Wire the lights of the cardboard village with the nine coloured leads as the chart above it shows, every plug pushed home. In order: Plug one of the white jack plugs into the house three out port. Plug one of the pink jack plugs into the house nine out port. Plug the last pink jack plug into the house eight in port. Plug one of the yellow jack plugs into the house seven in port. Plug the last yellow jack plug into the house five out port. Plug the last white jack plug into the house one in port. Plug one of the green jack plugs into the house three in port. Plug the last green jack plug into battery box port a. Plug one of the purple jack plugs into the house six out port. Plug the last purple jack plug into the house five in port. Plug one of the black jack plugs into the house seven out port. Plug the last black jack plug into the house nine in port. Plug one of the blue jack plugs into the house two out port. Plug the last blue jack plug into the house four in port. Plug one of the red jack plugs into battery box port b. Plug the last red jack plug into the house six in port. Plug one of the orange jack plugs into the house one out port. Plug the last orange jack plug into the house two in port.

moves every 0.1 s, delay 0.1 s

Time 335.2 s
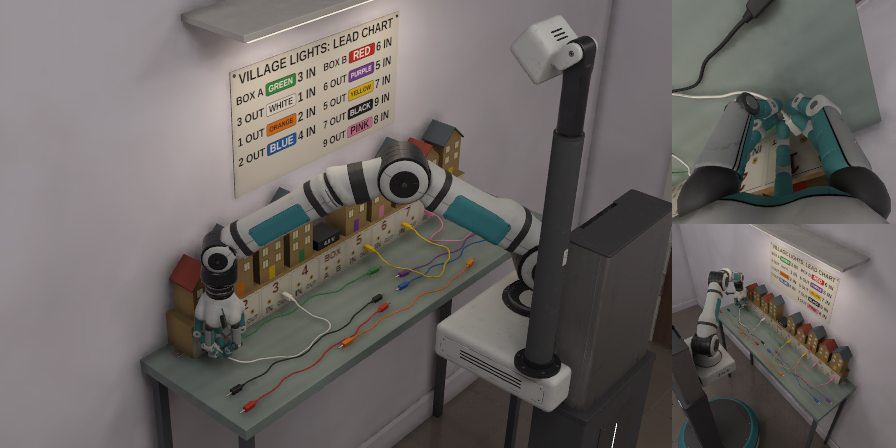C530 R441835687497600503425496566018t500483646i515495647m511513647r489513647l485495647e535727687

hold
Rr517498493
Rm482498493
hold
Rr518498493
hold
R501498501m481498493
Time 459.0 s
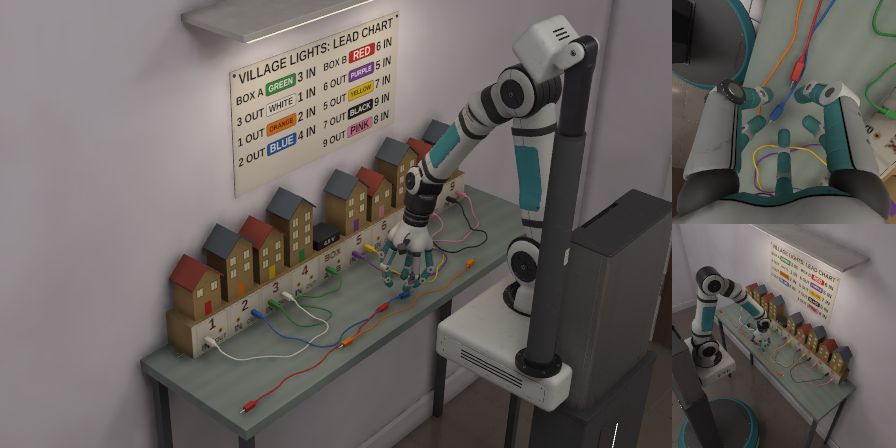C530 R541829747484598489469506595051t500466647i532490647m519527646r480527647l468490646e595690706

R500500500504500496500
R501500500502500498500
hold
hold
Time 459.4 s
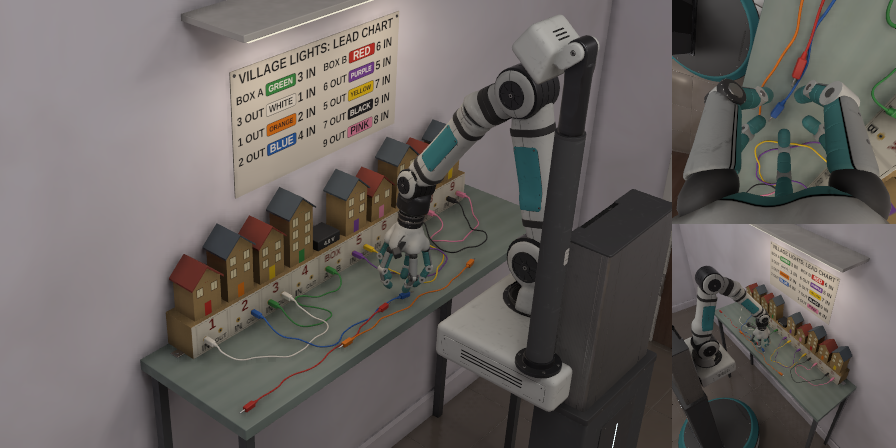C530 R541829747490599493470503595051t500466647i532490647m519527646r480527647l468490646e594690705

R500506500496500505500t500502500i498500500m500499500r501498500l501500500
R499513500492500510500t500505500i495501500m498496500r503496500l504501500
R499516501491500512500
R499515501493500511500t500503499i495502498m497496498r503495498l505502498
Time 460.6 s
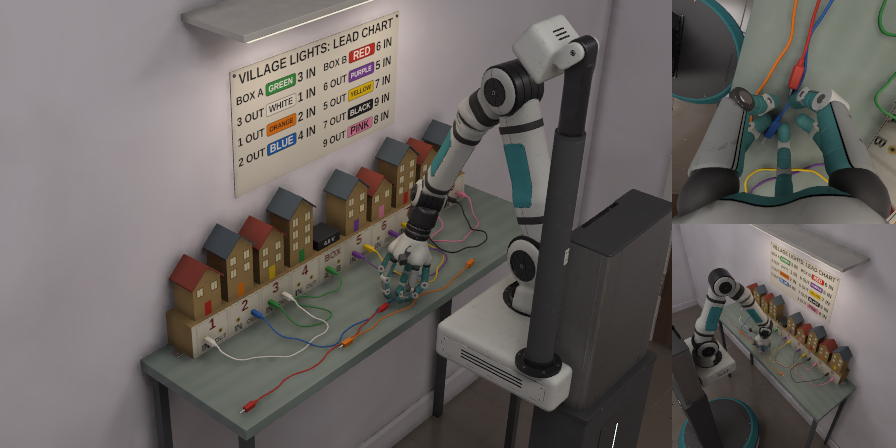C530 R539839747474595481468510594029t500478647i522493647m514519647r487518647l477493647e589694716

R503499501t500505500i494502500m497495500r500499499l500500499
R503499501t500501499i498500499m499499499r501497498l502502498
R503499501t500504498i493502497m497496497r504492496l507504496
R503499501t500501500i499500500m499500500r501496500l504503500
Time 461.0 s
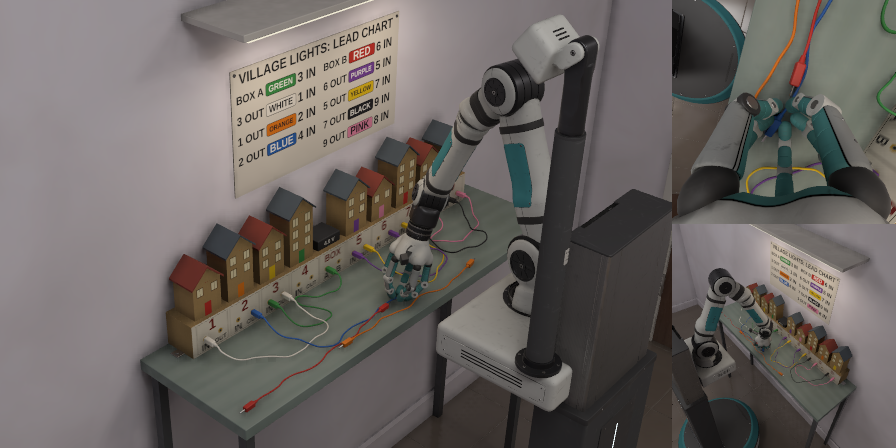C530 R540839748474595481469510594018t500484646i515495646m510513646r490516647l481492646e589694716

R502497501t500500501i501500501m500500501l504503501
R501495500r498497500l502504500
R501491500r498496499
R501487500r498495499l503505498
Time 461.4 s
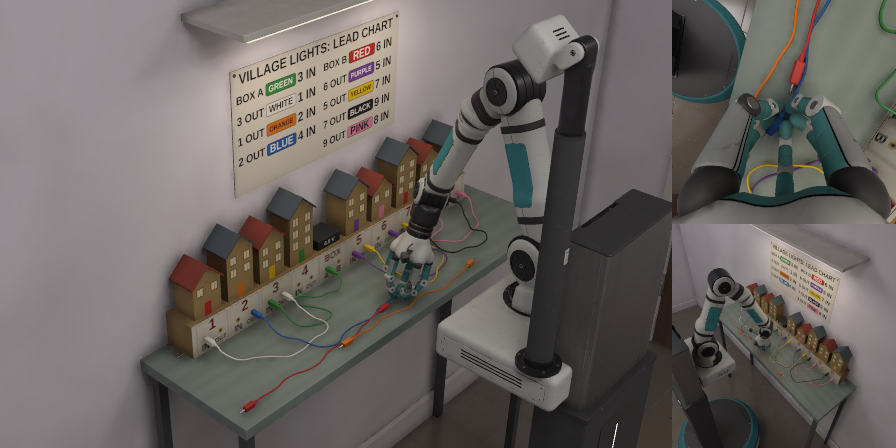C530 R541838748474595481468510594017t500484647i515495647m509513647r492516647l483493648e590693715

R501484500r498494499
R501483500l503506498
R501489500r498493498
R501496500l504506498
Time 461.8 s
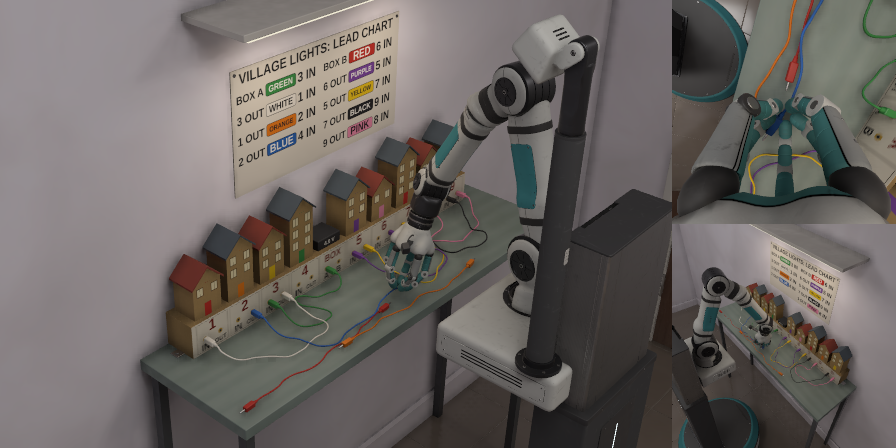C530 R541831748474595481469510594017t500484647i515495647m509513647r491516648l483493648e594691711

Rl504507497
Rr498492497
R500499500
R491496501501498500500l504508497
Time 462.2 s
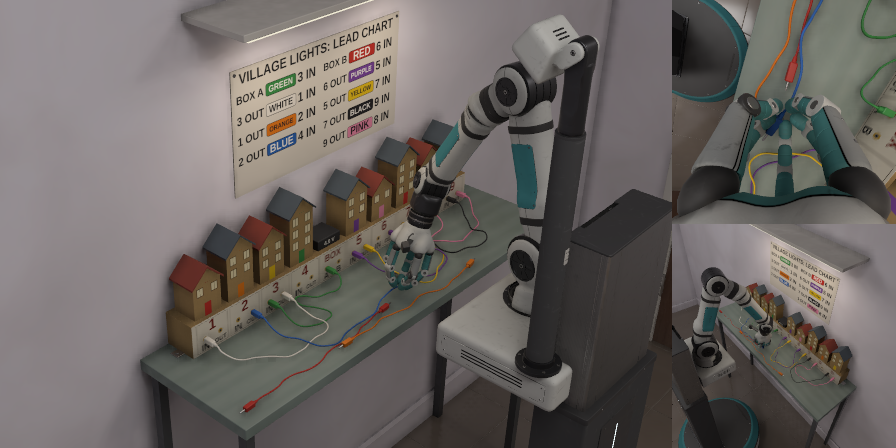C530 R541831748474595481469510594017t500484647i515495647m509513647r491515647l484493648e594691710

R479494502501497500500r498491497
R465491504501495500500l505509496
R455488506502493500500r497490496
R451487504503487500500
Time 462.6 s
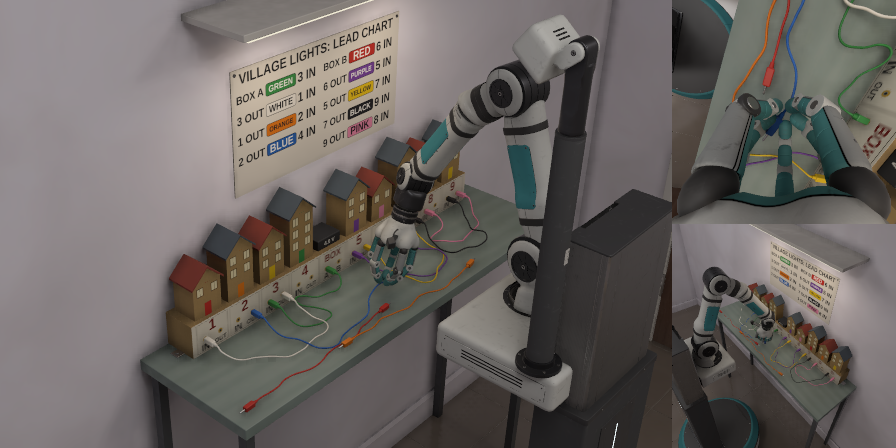C530 R529828750475595481463509592017t500484647i515495647m509513647r491515647l484493647e591692711

R454488502504481501500l505509496
R465492500506475501500r497489496l505510496
R477495497508471500500
R486498494508470500500
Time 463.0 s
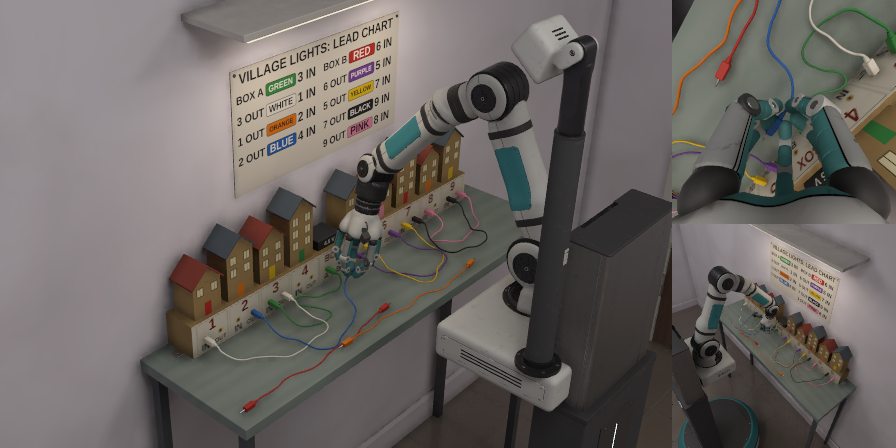C530 R511825750481597482436502577017t500484647i515495647m509513647r491515647l484493647e582695713

R491499493508469500500r497488496l505511495
R493501494508469500500
R493502493508469500500r497487496l506511495
R492503492508469500500
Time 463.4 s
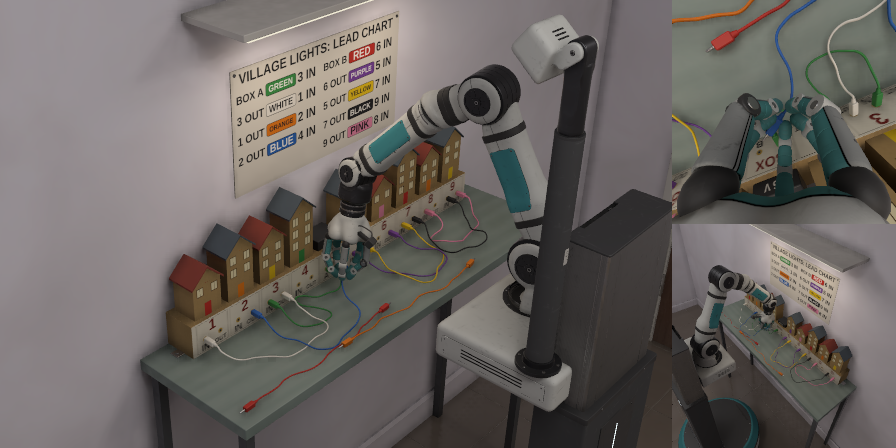C530 R507825748490599487408496539017t500484647i515495647m509513647r491515647l484493647e578696712

R490505490508469500500r496487496l506512495
R489507489508469500500r496486496
R487509488508469500500
R484511487508469500500l507513495
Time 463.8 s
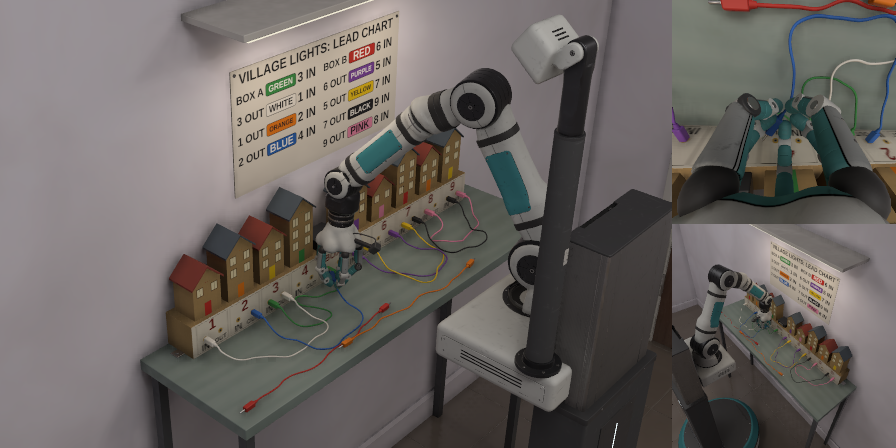C530 R502828743494600495400494493017t500484647i515495647m509513647r490515647l484493647e573697710

R483514486508470500500r497485495
R484514490507475500500r497485494
R486512495505482500500l507514494
R490509500502491500500l508514494
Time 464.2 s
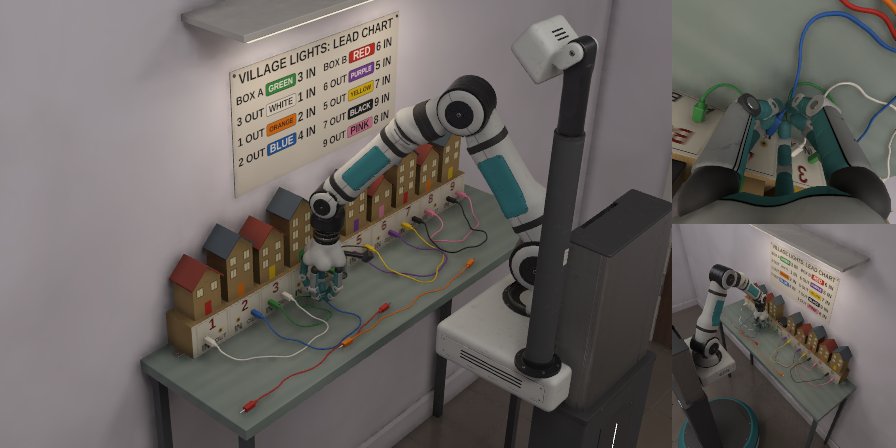C530 R494834739495600504412498453017t500484647i515495647m509513647r490515647l483493647e567700708

R494507503501497501500r497485494
R498503503r497484494
Rl508515494
Rr497484493l508515493
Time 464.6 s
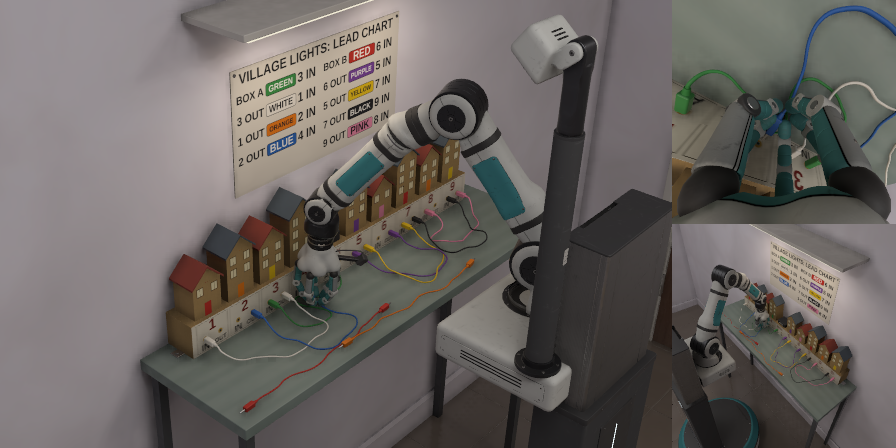C530 R492837740494600505415498448017t500484647i515495647m509513647r491515647l484493647e563703709

hold
R501499501r497483493l508516493
R500500502501500501500l508516493
R499501504501500502500
R499500504501500502500r496482493
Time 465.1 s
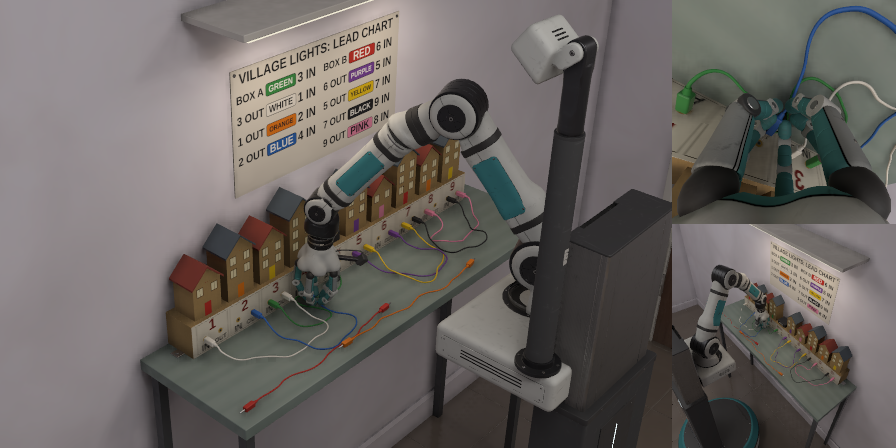C530 R491837740494600506414498448017t500484647i515495647m509513647r491515647l484493647e563703709

R498499503
R499499502r496482492l509517492
R499499502
R499499502
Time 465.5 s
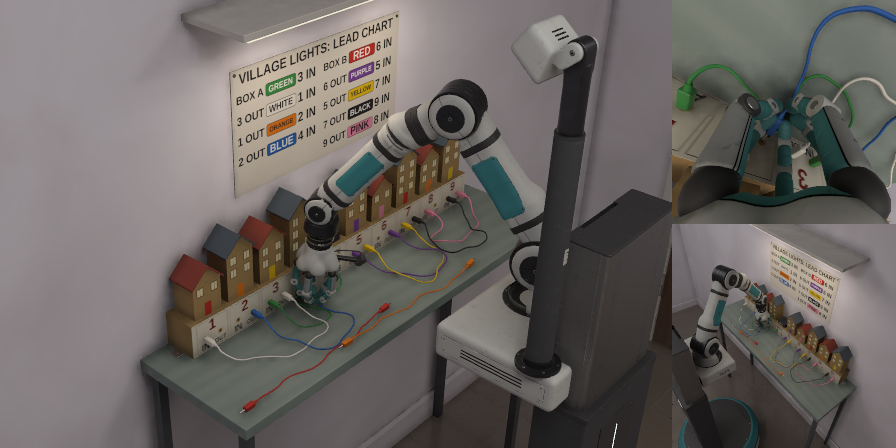C530 R490837741492600506415497448017t500484647i515495647m509513647r491515647l484493647e562703709

R499499502r496481492l509518492
hold
hold
Rr496480492
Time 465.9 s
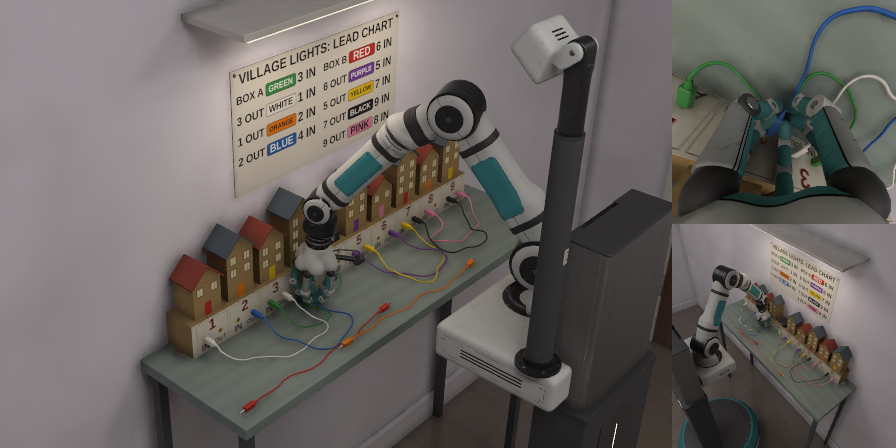C530 R490837742492599506415497448017t500484647i515495647m509513647r491515647l484494647e562704710

Rl509519491
R501497500
R501495501
R502493501r496479492
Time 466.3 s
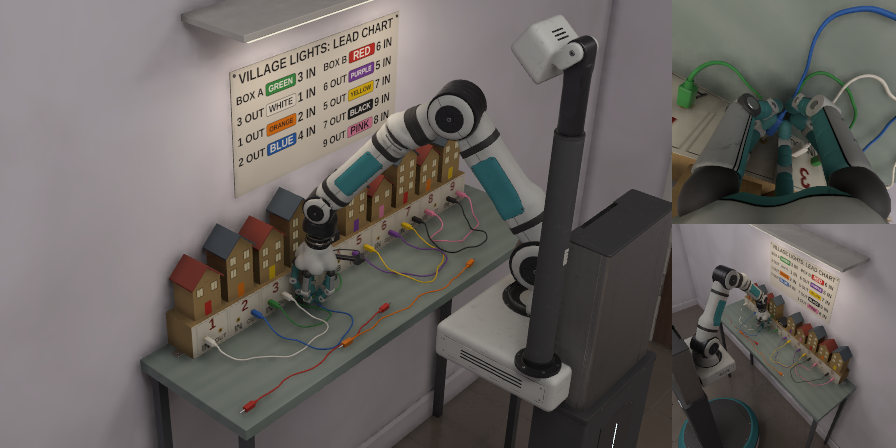C530 R490837742492600506415497448017t500484647i515495647m509513647r491515647l484494647e562703709

R502492501
R501492501l509520491
R501492501r495479491
R500494501
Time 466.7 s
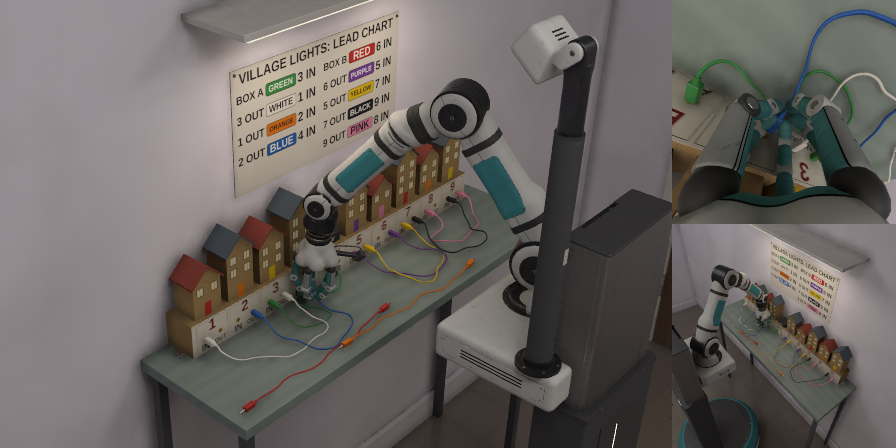C530 R490834742493600506415497448016t500484647i516495647m509513647r491514647l484494647e563702709

R499496502501500501500r495478491
R499499503503500503500
R498500503505500505500i500500499l509521490
R497499503506500507500r494478490
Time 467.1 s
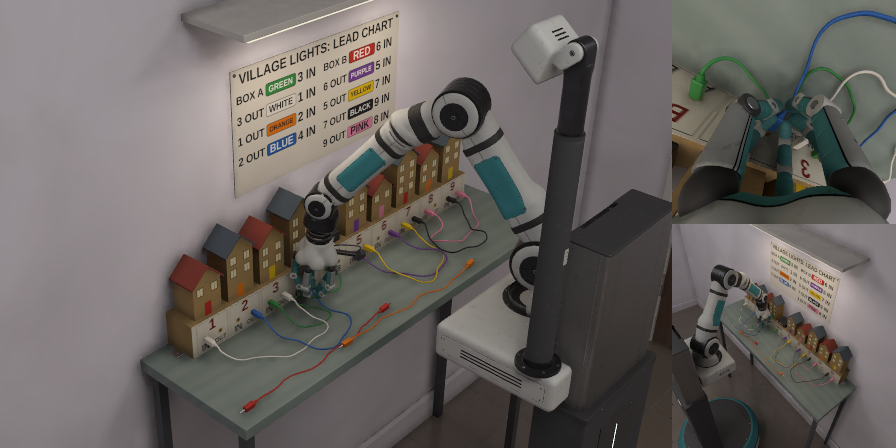C530 R490834743491599509415496448016t500484647i516495647m509513647r492514647l485493647e564702709

R496499504507500509500i499500499
R496499504507500509500
R496499505507500509500r491478491l507522491
R495498505506500508500i498501500l506523492
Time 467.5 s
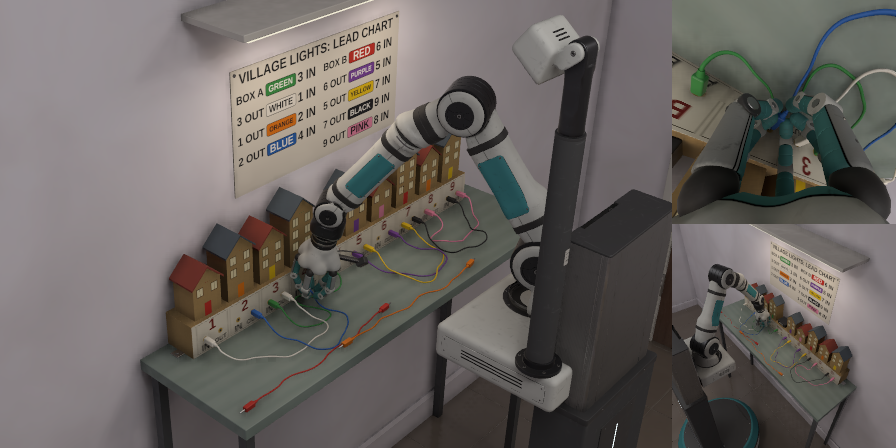C530 R488834744480596518415492447015t500484647i517494647m509513647r494513645l487493645e566700707

R494497505505500506500r489479493
R494496505504500504500i497501499r488479493l504524492
R494496506503500504500i496501499r487479493l503525492
Rr486479493l502525493
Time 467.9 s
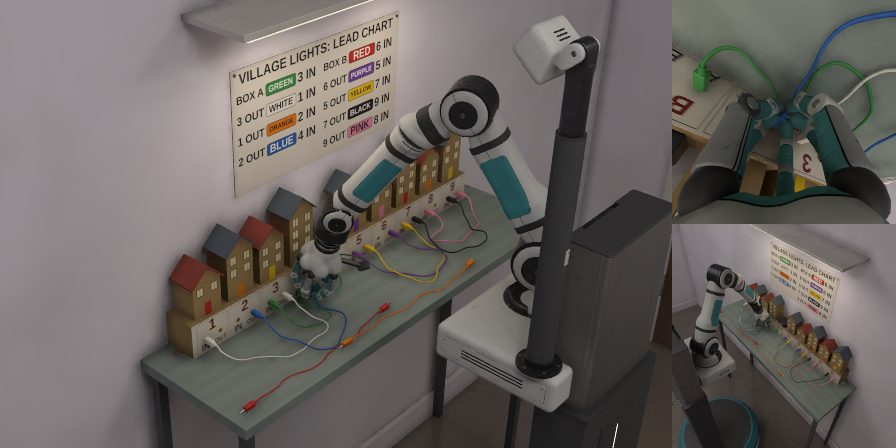C530 R488834744475594523416490447015t500484647i517495647m510513647r495513645l488493645e567700706

Ri495501499r486478493
Rr485477492l502525492
hold
R497498503t500499500i497500499m501501500r484478492l501525492
R501498500t500495500i501499499m503504500r482481493l497525493
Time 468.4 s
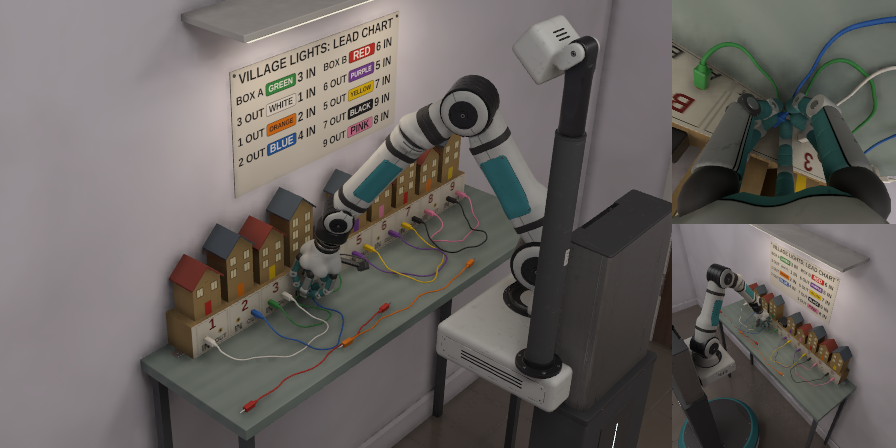C530 R487834745473593524416490447016t500484647i516495647m509513647r493514646l486493646e567699706

R505498496t500492500i506498499m505507500r479484493l493524493
R507499494t500490500i512496499m506508500r477488492l489522492
R507499494t500489500i518494500m507509500r478491492l488519492
R506497495t500490500i518494500m506509500r480493492l489516492
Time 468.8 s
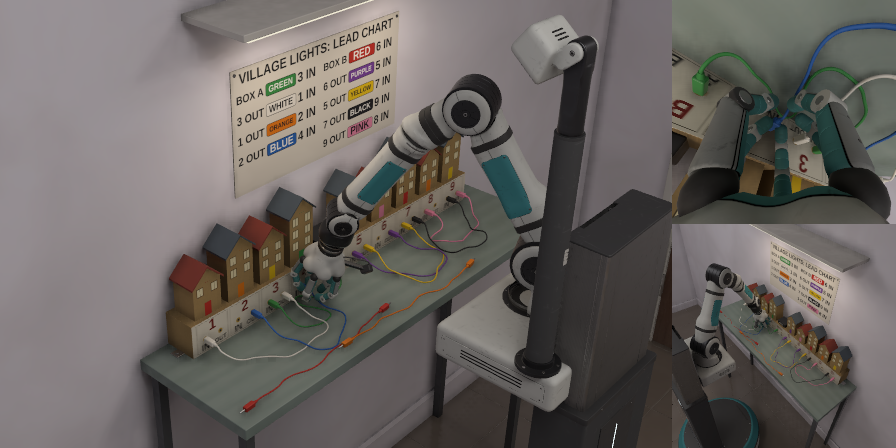C530 R490835742473593524416489447035t500475647i521493645m514520646r479519646l473497646e569699705

R506494496i509497501r485493493l492513493
R507489497i502499502r491492495l497511495
R508484499r504501501l502497501
R510481502r513507505l505488505
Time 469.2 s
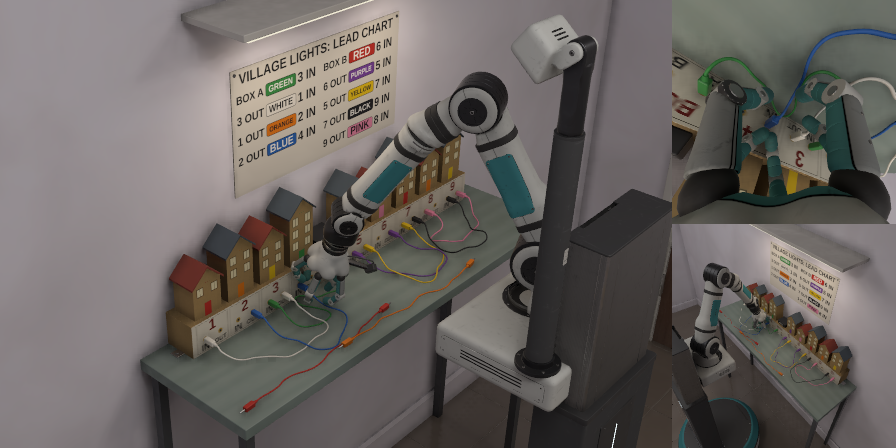C530 R492832741472593524416489447055t500467647i533489646m519527646r464517641l462505641e571697703

R511480505r514508505l506486505
R508486504r510507503l504489503
Rr505503501
hold
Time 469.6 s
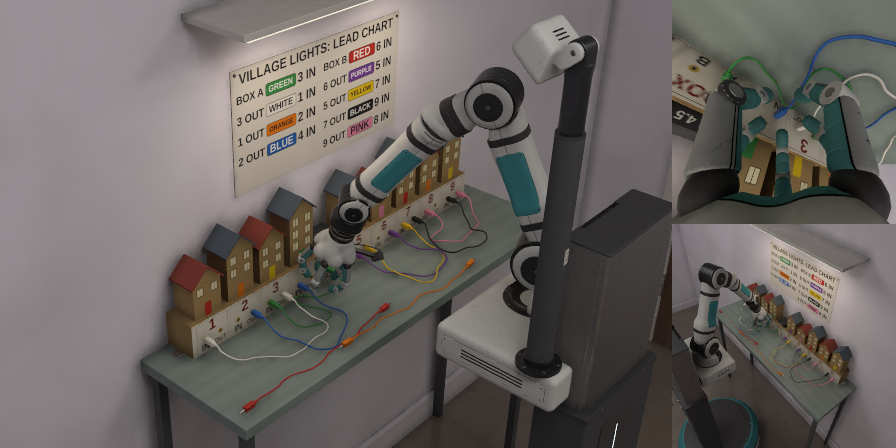C530 R495825742472593524416489447051t500466647i532489647m519527647r479526647l468491646e578694702

hold
R507499499498507500500
R513498497495515500500
R519497495491523499500
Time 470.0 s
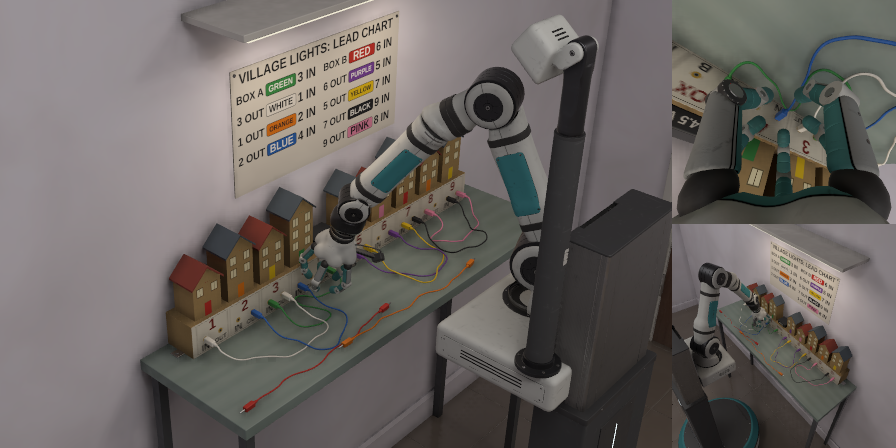C530 R497825742474594524412488453051t500466647i532489647m519527647r480527647l468490646e579694701

R524498494489529499500
R526498494489531499500
R526499494488532499500
R526500494488532499500
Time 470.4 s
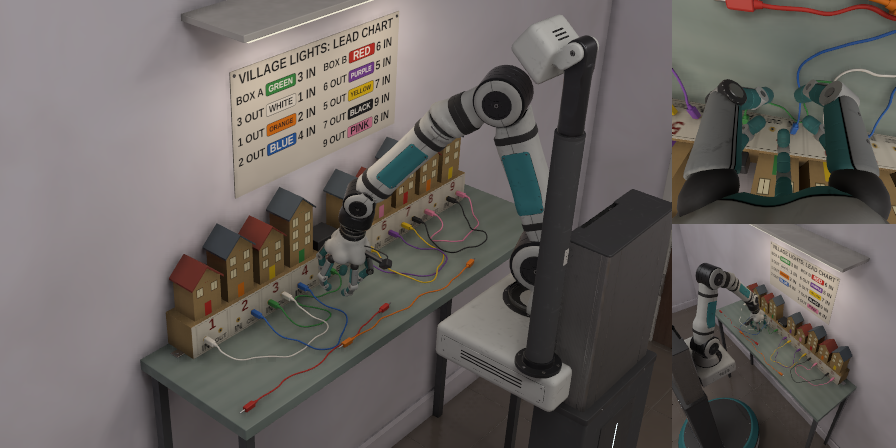C530 R507825739484597518401485496051t500466647i532489647m519527647r480527647l468490646e582692700

R526502494488532499500
R526503494488532499500
R527504494488531499500
R527505494488531499500
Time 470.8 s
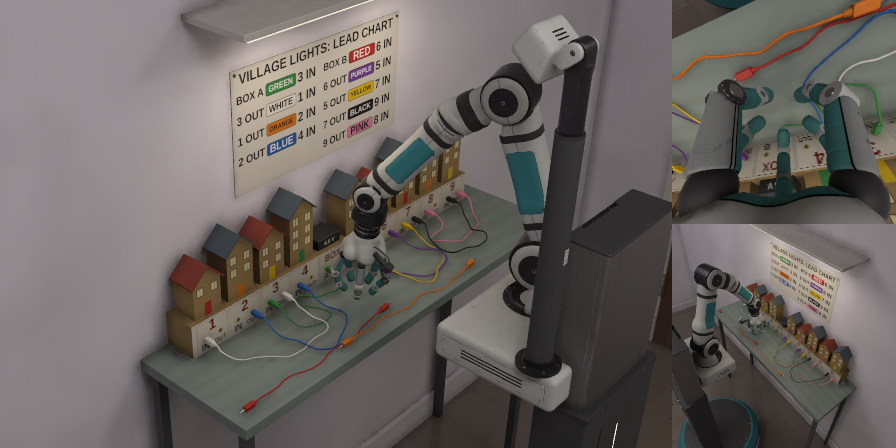C530 R518826736492599506411490545051t500466647i532489647m520527647r480527647l468490646e586691701

R526506495488531499500
R521505496491525499500
R516503497493518499500
R510502498495512499500
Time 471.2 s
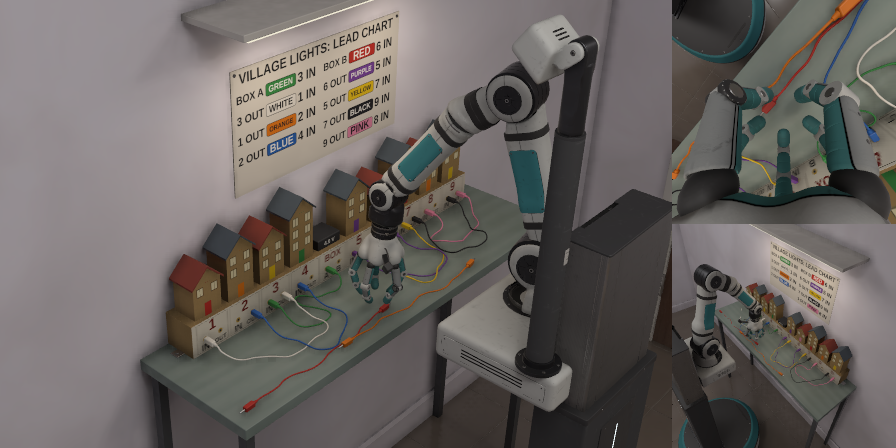C530 R527829734493600494437500578051t500466647i532489647m519527647r480527647l468490646e589690702

R507501499497508500500
R505500499
hold
R501499500500500500500
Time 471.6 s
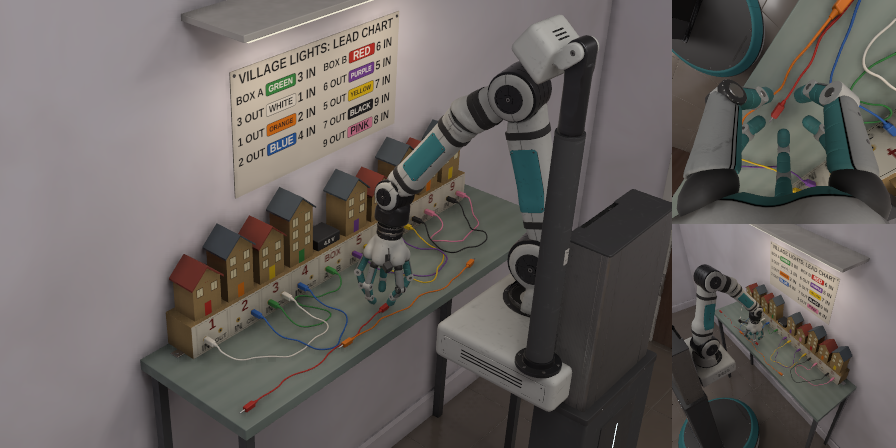C530 R530829733492599490445504584051t500466647i532489647m519527647r480527647l468490646e590690702

hold
R501501500499500500500t500502500i498501500m499499500r502499500l501500500
R500507500495498504500t500505500i495502500m497496500r503496500l505501500
R498513501490497508500
R498516501489497508500t500504498i495502498m497496498r503495498l505501498
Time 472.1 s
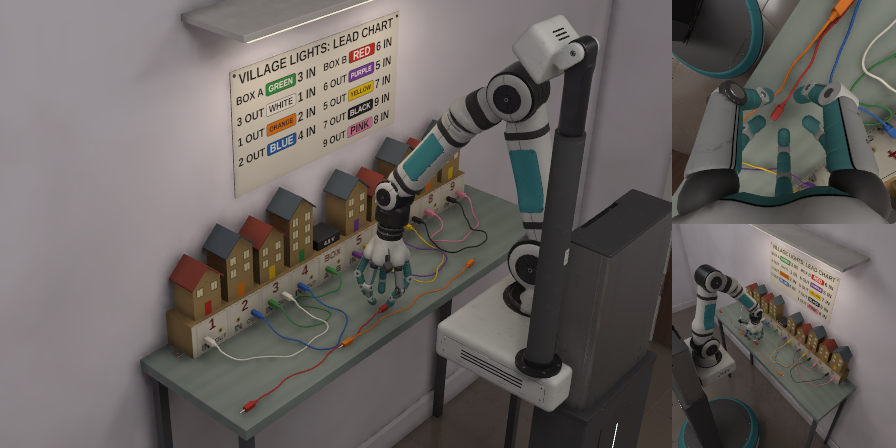C530 R529831732490599487444505583048t500468647i530490647m519526647r481526647l469490647e589691703

R498515501491498507500t500501500i499500500m500499500r501499500l501500500
R500511500495499505500m500499500
R501507500i500500501m501500501r500500501l499500501
R502505500t500504500i496502500m498497500r503497500l503501500
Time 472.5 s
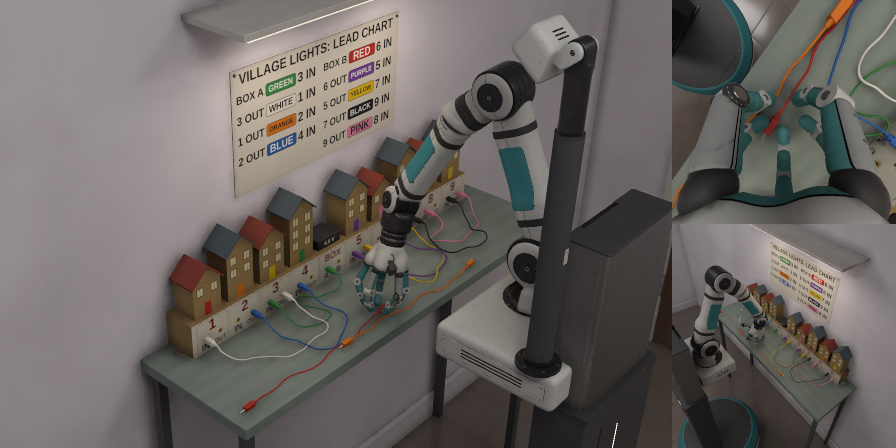C530 R528837732481595474441510580041t500472646i527491646m517523646r483523647l473491646e584694711

R501503500t500507500i492503500m496494500r505494500l507502500
R501502500t500510500i490503500m494492500r506492500l510503500
Rt500511500i490503500m493491500r506491500l511504500
R502500500t500505500i494502500m497496500r504495500l505502500
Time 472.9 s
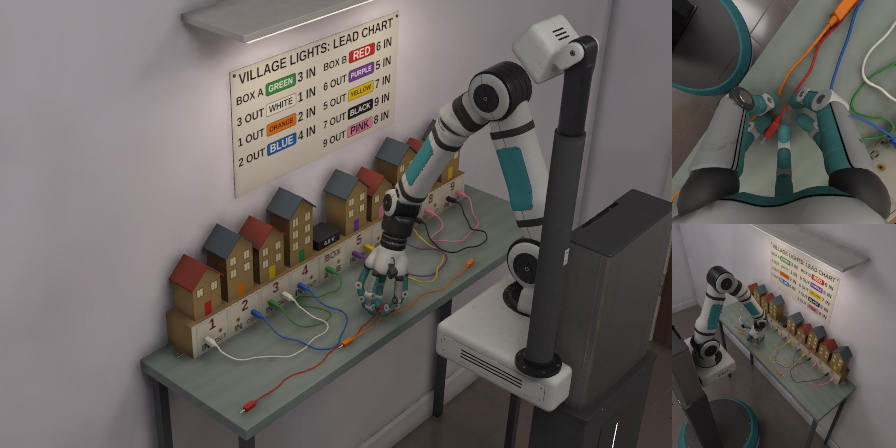C530 R528839732481595474441510580029t500478647i521493647m514519647r487518647l478492647e583694712

R503500501t500504500i496501499m497496500r499500499l498500499
R503500502t500502498i496501497m498498498r502495497l504503497
R503499502t500505497i492503495m495494496r505490495l509505495
R502499502t500508495i488504493m493490493r508486492l515507493
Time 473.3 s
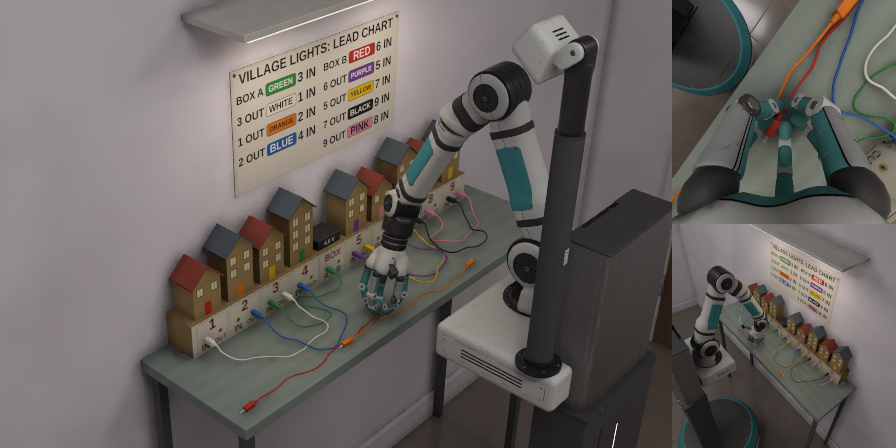C530 R528839733481595474441510580017t500485646i514495646m510513646r490516647l481492646e583695713

R502499502t500497502i503499502m501502502r498498501l502503501
R502497501l499504502
R502494500r495499502
R502491500r496497500l500505500
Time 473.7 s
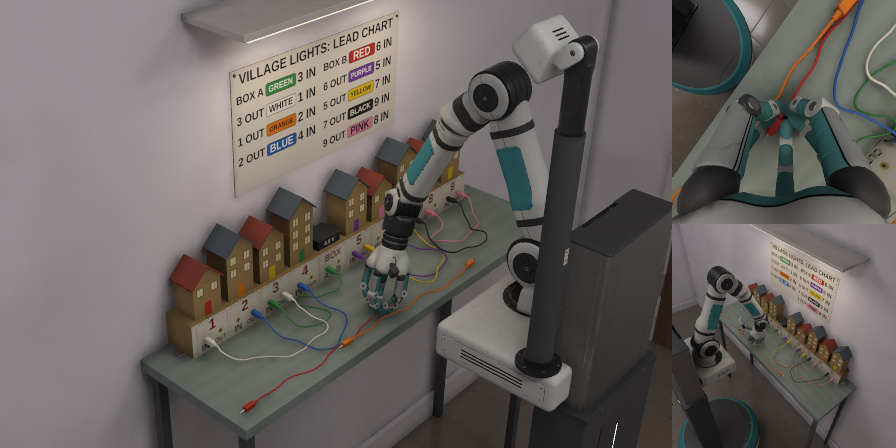C530 R529839734481595474441510580015t500485646i513496645m508512646r493515647l484492647e583694713

R501487500l501505499
R501483500r497496499l502506499
R501483500r498495498l502506498
R501489500r498494498l503506498
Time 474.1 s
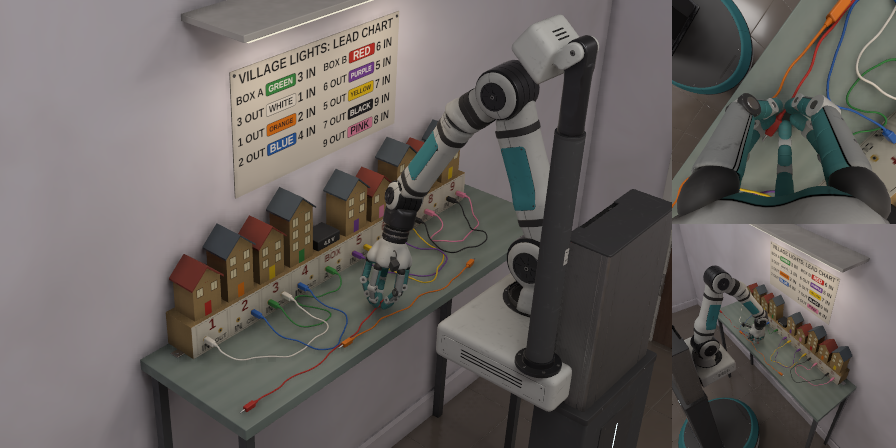C530 R529834734481595474441510580018t500484647i515495646m509513647r490516648l482493648e586693710

R501496500499500500500r499493497l504506497
Rr499492497
Rl504506497
Rr499491497l505506497
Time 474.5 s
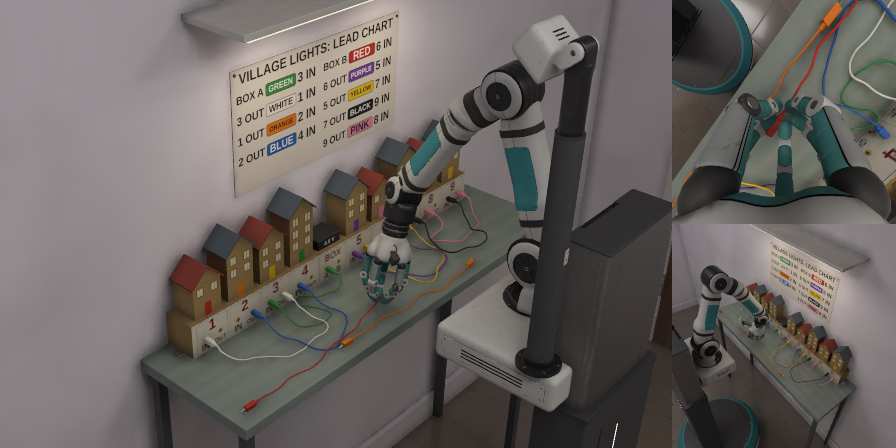C530 R529831733481595474441510580018t500483647i515495646m509513647r490516648l483494648e588692708

R501499501500499500500
R499498505502494500500r499490496l505507496
R496497511504487501500
R493496518506478501500l505508496
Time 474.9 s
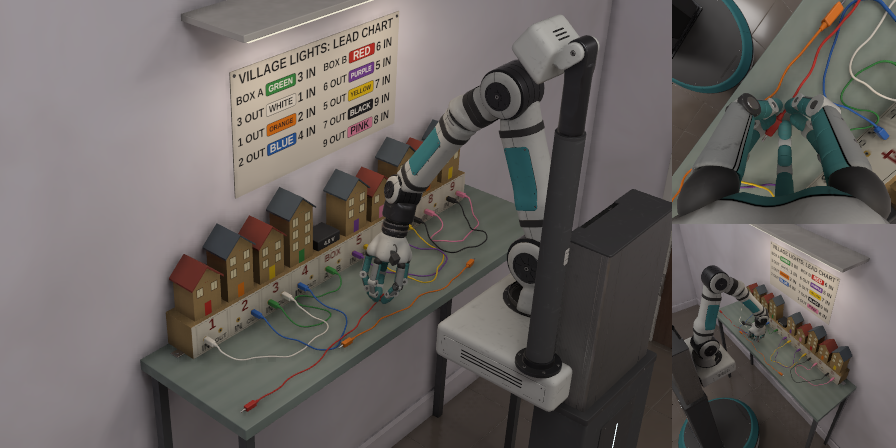C530 R528831734482595474438510578018t500483647i515495646m509513647r490516647l483493648e588692709

R491495523508471501500r498490496
R490495525508468501500l505509496
R490496524509468501500r498489496
R491498523509468501500
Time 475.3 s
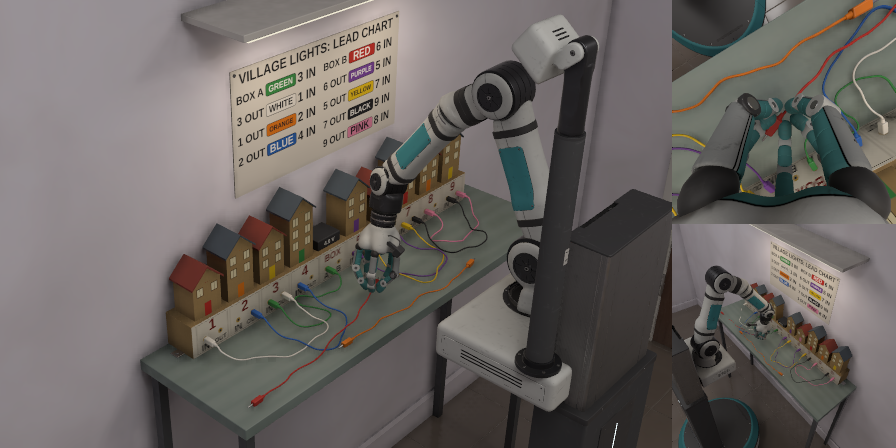C530 R524829744490597478413502548017t500483647i515495646m509513647r491515647l484493647e584694712

R492500522509467501500l506510496
R494502522509467501500r498488496
R495504521509468501500
R495506520509468501500l506511495
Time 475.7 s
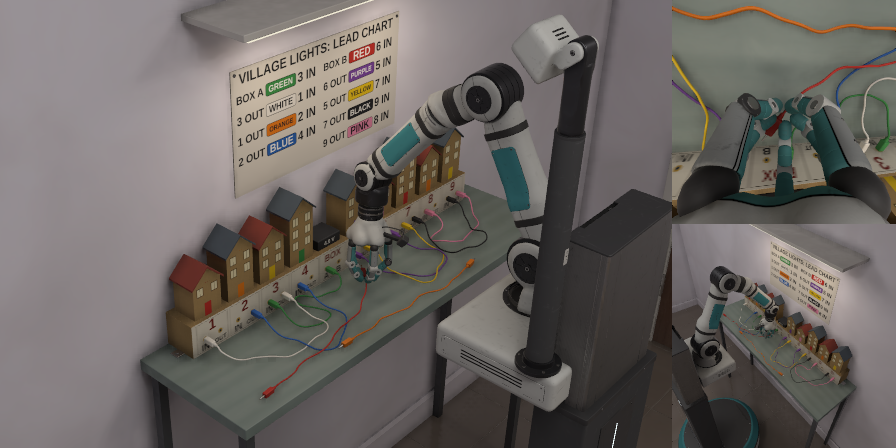C530 R521830754497599488400497501017t500483647i515495646m509513647r491515647l484493647e579696715

R496508519509469501500r498487496
R495508518508474501500
R495508515505481501500r497486496l506512496
R495507510503490501500
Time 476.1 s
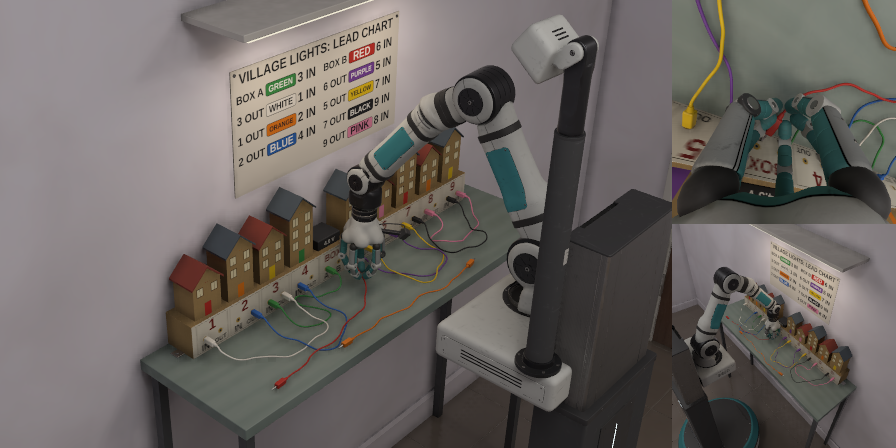C530 R518833763499600499410499457017t500483647i515495646m509513647r491515647l484493647e575699717

R495506507l506512495
R497504504r498486495l507513495
Rr498485494l507513494
hold
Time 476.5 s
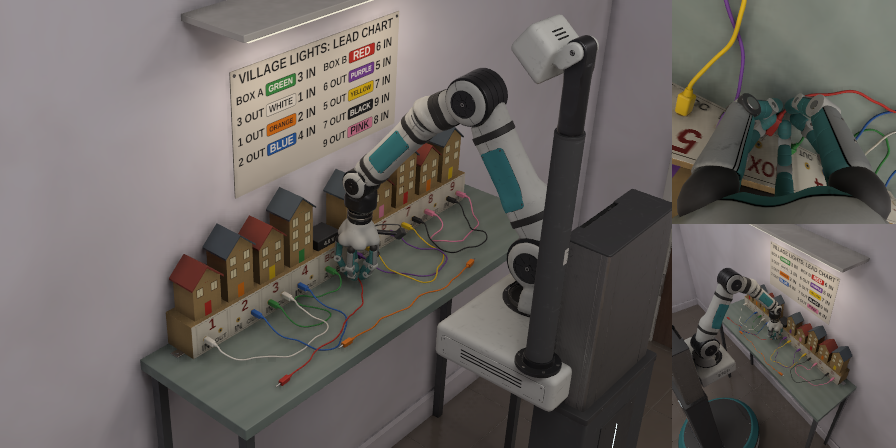C530 R516836766498600502414499449017t500483647i515495646m509513647r490515648l484493647e573701720

Rl507514494
Rr498484494
hold
R501499500501500501500r497484493
R500500501502499503500l507515493
R499500502503499504500
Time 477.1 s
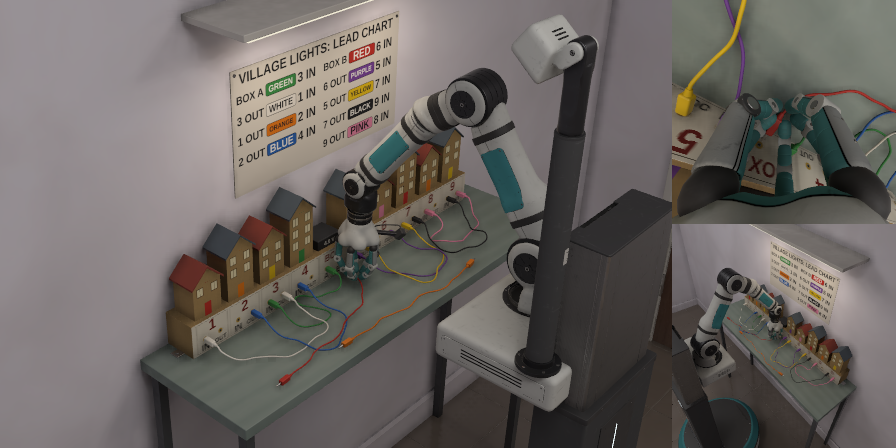C530 R516836766497600502414499449017t500483647i515495646m509513647r491515647l484493647e573701720

R500501502503499503500r497483493
R499500502502499502500l507516493
R499499502r497483493
R499499502l508516493
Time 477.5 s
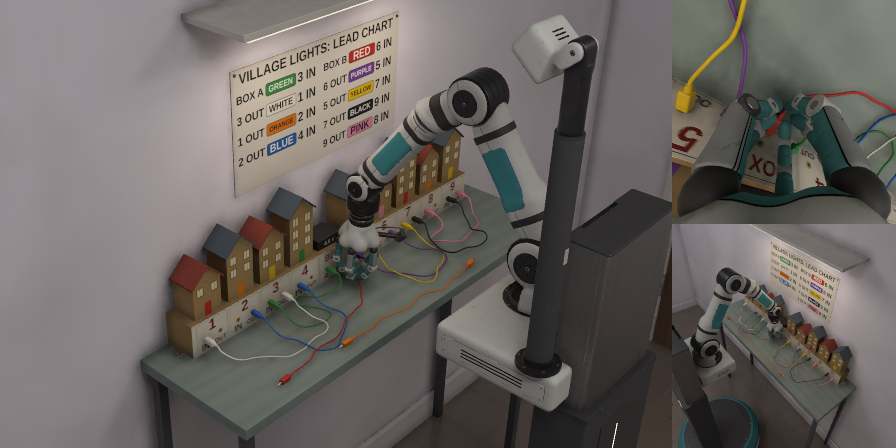C530 R515837767493600506415497447017t500483647i515495646m509513647r491515647l484493647e573700719

R499499502l508517493
R499499502r497482492
R499499501
R500499501
